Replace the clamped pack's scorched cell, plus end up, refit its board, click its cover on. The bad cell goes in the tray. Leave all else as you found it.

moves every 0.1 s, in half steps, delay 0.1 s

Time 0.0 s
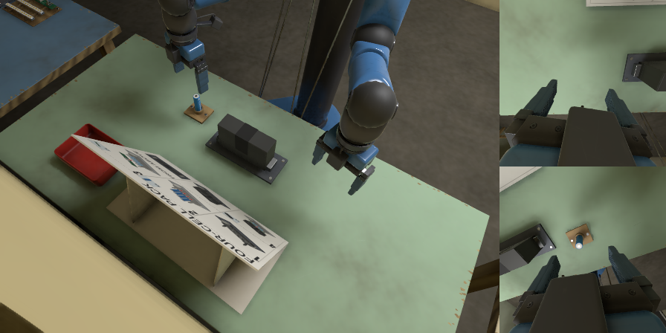C559 R459654410500600500431500572094e489616481 L548654339500600500431500572094e570621412

hold
R500494500 L500494500
R500480500e500482500 L500480500e500482500
R500464500e500464500 L500464500e500464500
R500452500e500456500 L500452500e500456500
R502450502e500458498 L502450502e500458498
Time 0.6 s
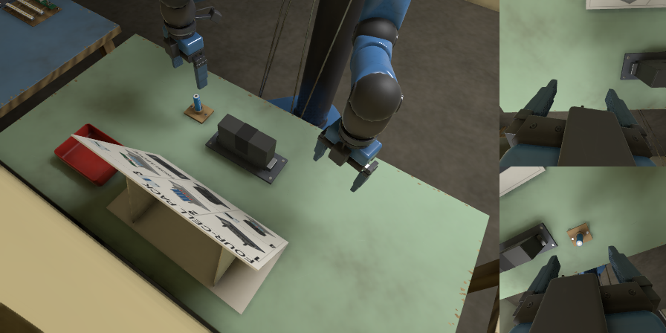C559 R459647410500600500431500572094e489610481 L547647339500600500431500572094e570615412

R502454502e500460500 L502454502e500460498
R500460500e500460500 L500460500e500460500
R500464500e500460500 L500462500e500460500
R500472500e502462502 L500472500e502462502
R500486500e502476502 L500488500e501476504
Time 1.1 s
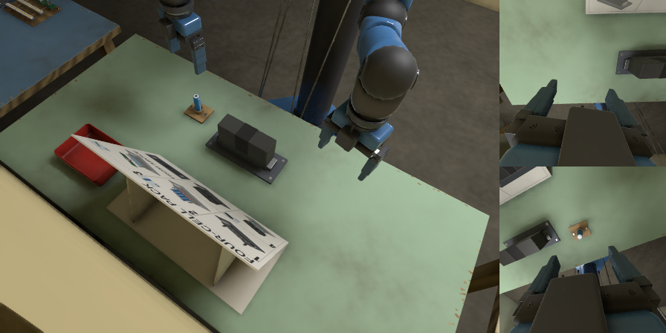C559 R459636410500600500431500572094e489601481 L548637339500600500431500572094e570606411

hold
hold
hold
hold
hold
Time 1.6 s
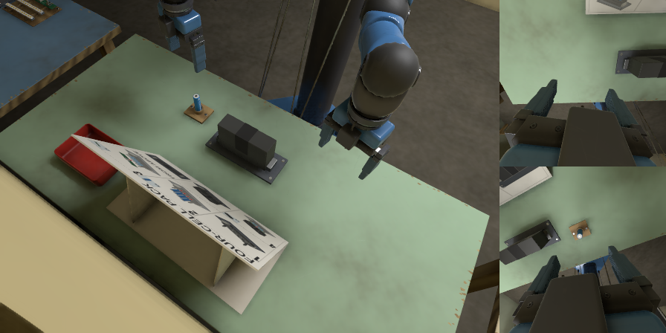C559 R459636410500600500431500572094e489598481 L548636339500600500431500572094e570603412

B503500505
B509500514
B515500524
B520501533
B525501540
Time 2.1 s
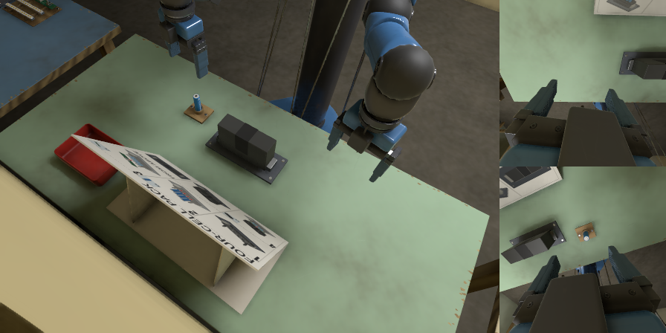C559 R461635402500600500427500568094e487598476 L553636336500600499427500568094e571603410

L499502496 B529501546
B531501550
B531502552
B531502552
B530502549
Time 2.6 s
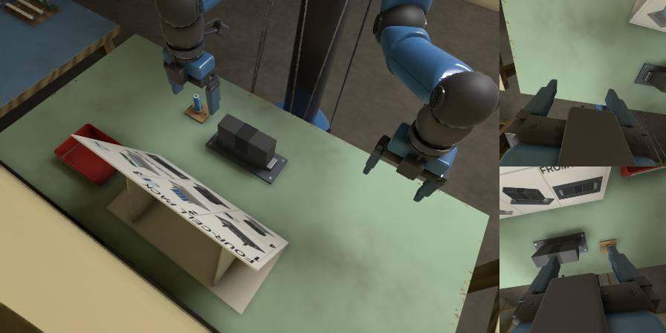C559 R469636373500600500416500553094e482598452 L572636325500600500416500554094e577603402

B528501545
B524501540
B520500532
B514500523
B508500514
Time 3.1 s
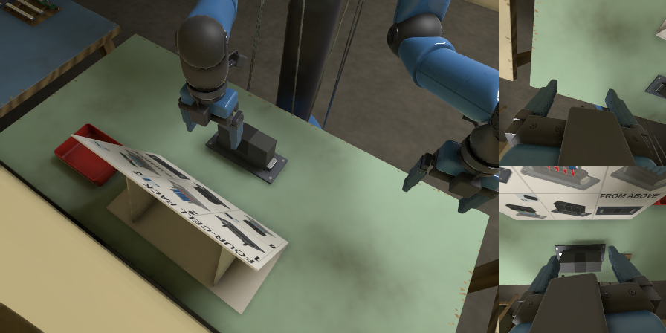C559 R481636350500600501408500540094e481598429 L589636319500600500408500540094e583603395

hold
hold
hold
hold
hold
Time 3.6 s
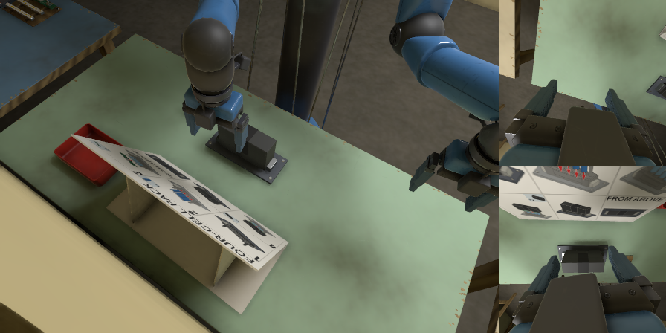C559 R482635349500600500408500539094e481598426 L592636319500600500408500539094e584603395

hold
hold
hold
hold
R502502511500488500476 L483504511500512500460
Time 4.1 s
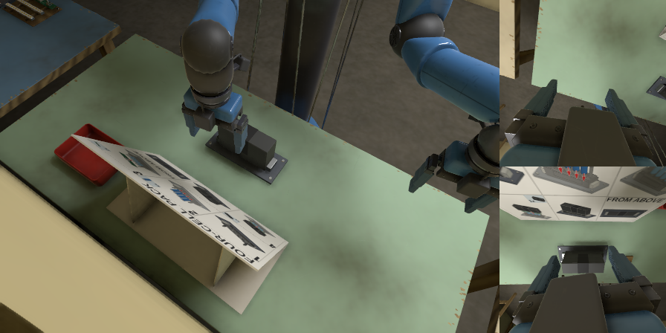C559 R482636349500600500408500539094e481598426 L591636319500600500408500539094e584603395

R504504517500478500500 L467510517500526500460
R505506522500472500500 L458512523500532500460
R504508526500466500500 L453512526500536500460
R506508528500464500500 L451512526500538500473
R506508528500466500500 L451512526500538500500
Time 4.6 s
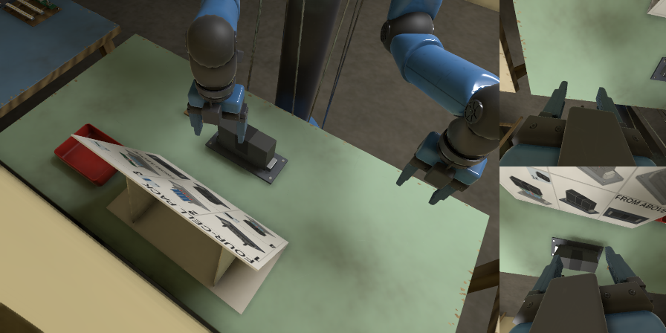C559 R483637354500600500401500515076e482600430 L581639324500600500422500562051e581605400

R506508526500466500500 L451512526500536500500
R506508526500466500500 L451514526500536500500
R506508526500466500500 L451514526500538500500
R506508526502466500500 L451514526500538502500
R506508526502466500500 L451512526502536502500
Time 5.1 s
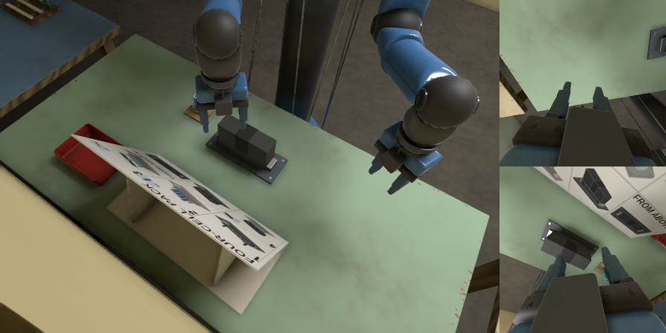C559 R485640361500600500402500482070e482603438 L568643331501600499449501586044e577607407

R508508526500466500500 L453512526502536500500
R506508526500466500500 L453514526500538500500
R506508526500466500500 L451514526500538500500
R506508526500466500500 L451512526500536500500
R506508526500466500500 L451512526500536502500
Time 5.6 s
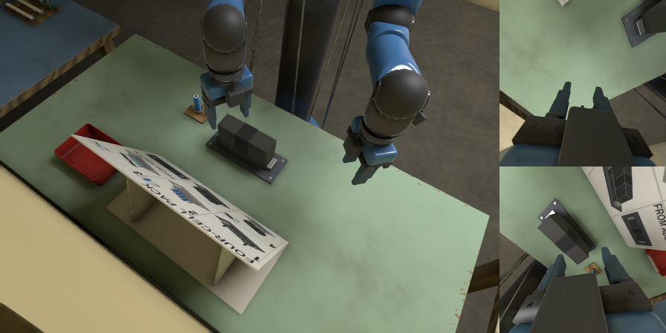C559 R487642369500600500413500451070e482606444 L554646338500600500482500598044e575608412

R506508526500466500500 L451514526500538502500
R506508526500466500500 L451514526500538500500
R506508526500466500500 L453512524500536500500
R506506526500466500500 L453512524500536500500
R505506522500472500500 L460512522502532500500
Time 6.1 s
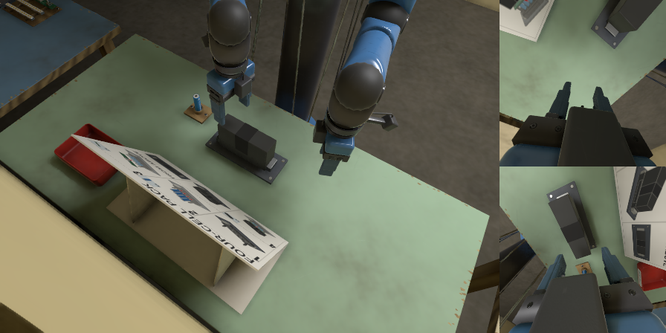C559 R489644376500600500434500425070e482608452 L541650345500600499518500598044e574609416

R503504515500480500500 L469508518502524502500
R502504509500488500500 L482504508500512502500
R501502504
L500500500
L500498500500500500500
hold
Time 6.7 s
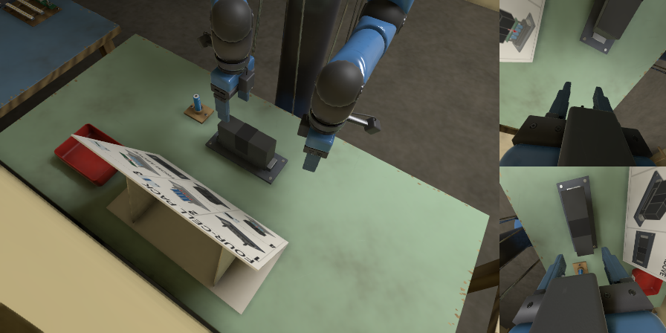C559 R489645379500600500445500417070e482609456 L535652348500600500532500595044e573609417

hold
hold
R517524489
R534552477
R537566473500498500500
R532570476500498500500
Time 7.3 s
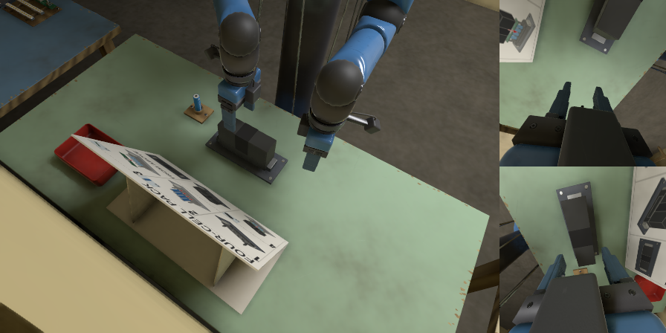C559 R495655375500600500445500417070e483608453 L535652348500600500532500595044e573609417

R520562486
R509550496
R502528500 L500500502
hold
R500500500
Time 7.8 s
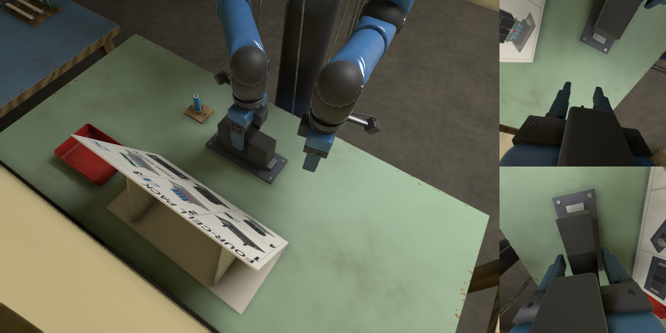C559 R497666373500600500445500416070e484608452 L535652348500600500532500595044e573609417

R500500500500500500460
R500500500500500500460
R500500500500500500460
R500500500500500500460
R500498500500500500460
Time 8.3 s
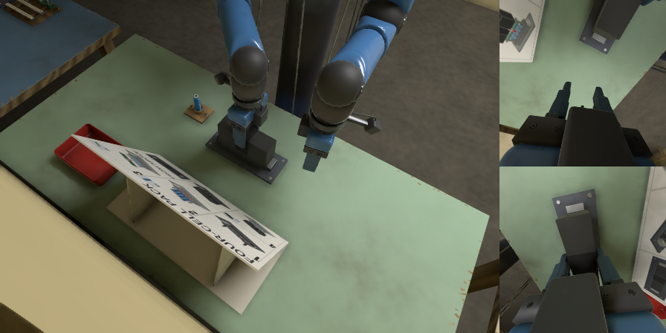C559 R497666373500600500445500416046e484608452 L535652348500600500532500595044e573609417

R500498500500500500490
R500498500500500500490
R500498500500500500490
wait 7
R500496500
hold
hold
R500486500
R500472500
R500450500
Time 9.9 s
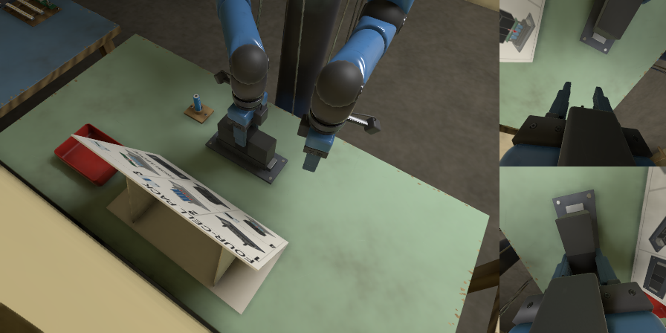C559 R497664373500600500445500416045e484608452 L535652348500600500532500595044e573609417

R500434502
R501428504
R499434512
R495454530
R491478549
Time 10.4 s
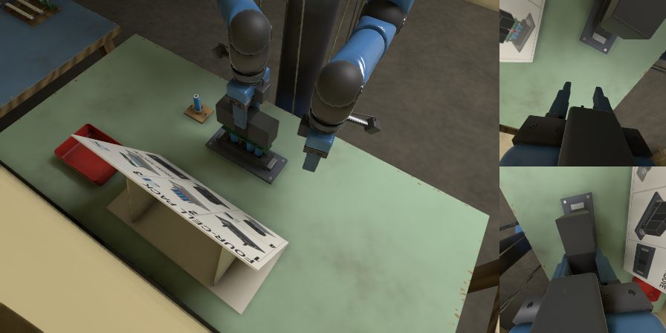C559 R497646376500600500445500416045e484608452 L535652348500600500532500595044e573609417

R486494573
R482500590 L495498505
R482502598 L471502520500506500500
R482508596 L444506539500512500500
R483526584 L425510551500516500500
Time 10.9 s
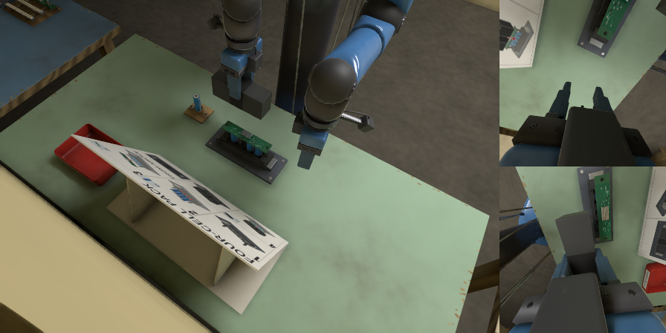C559 R493646397500600500445499416045e481610470 L531652351500600500535500594044e572609418

R486546571 L413510556500520500500
R492566545 L411510558500520500500
R495582521 L413510556500518502500
R499588506 L426510547502516502500
R500582500 L445506535502512500500
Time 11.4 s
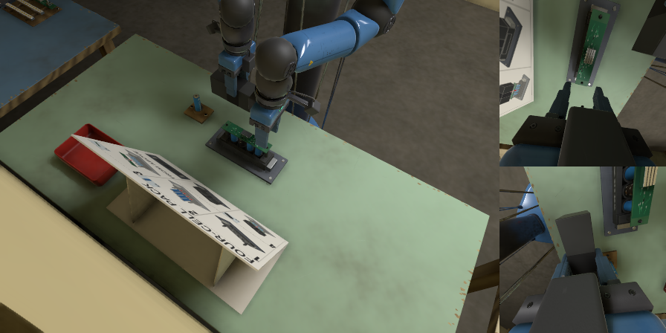C559 R490663411500600500445500416045e478608489 L508655367500600499551501586044e568608419

R500558498 L468502522
R500534500 L486500509500502502500
R502516500
hold
R500498500
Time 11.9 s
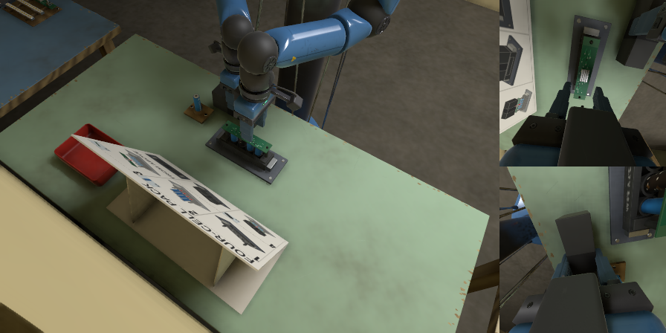C559 R490675410500600500445500416045e478608489 L501656370500600500554501584044e565608419

L500500500
hold
hold
R500500500500500500523 L488524509
L476546517
L480550514500502500500
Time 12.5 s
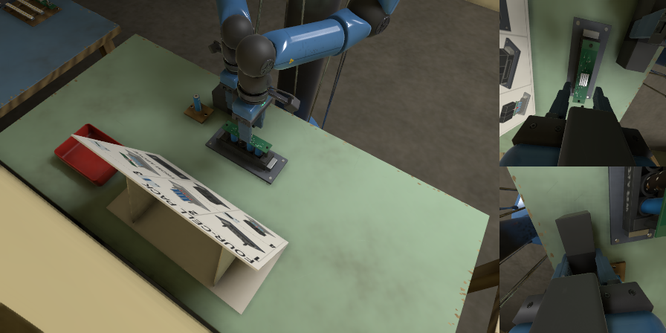C559 R490675410500600500445500416045e478608489 L499661372500600500554500584044e564608419

R500498500 L490542508
L495526503
hold
hold
L502498500500500500460
L502498500500500500460
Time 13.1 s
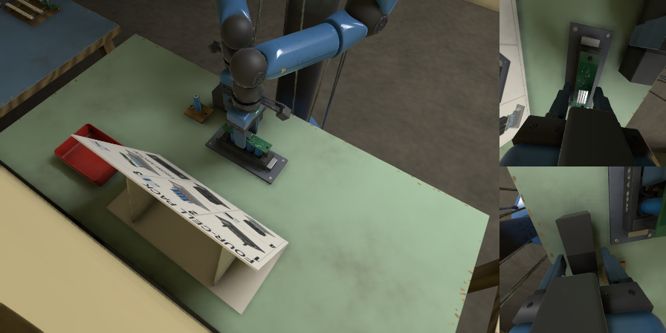C559 R490675410500600500445500416068e478608489 L497667373500600500555500583044e563608419

L500500500500500500460
hold
L500500500500500500470
hold
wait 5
L500484500
